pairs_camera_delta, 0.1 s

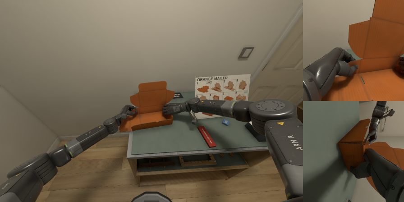R 129 79 767, -18 11 98, -96 18 -20, 9, tips 16 44 121, 21 70 124, 4 67 124, -12 69 121, -28 73 109. L -116 75 752, 67 16 72, 26 86 -43, 0, tips 19 -44 122, 22 -56 126, 4 -51 125, -12 -46 122, -27 -47 108. Base. Head 0 38. Camera 1397, 0 -76 -65

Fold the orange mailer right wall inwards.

R: position x=+1 y=+1 z=-1 rotation rx=+0.0 ry=-0.3 rz=+0.1 grip=-9 thumb thumb_x=+1 thumb_y=+27 thumb_z=-14 index index_x=+0 index_y=-11 index_z=-3 middle middle_x=+0 middle_y=-10 middle_z=-3 ring ring_x=+0 ring_y=-6 ring_z=-2 little little_x=+0 little_y=-3 little_z=+0 | L: position x=+2 y=+4 z=+2 rotation rx=-0.3 ry=+0.1 rz=+0.1 thumb thumb_x=-5 thumb_y=-25 thumb_z=-13 index index_x=-3 index_y=+28 index_z=-14 middle middle_x=+1 middle_y=+7 middle_z=-4 ring ring_x=+1 ring_y=+3 ring_z=-1 | head pan=-0.1 tilt=+0.0
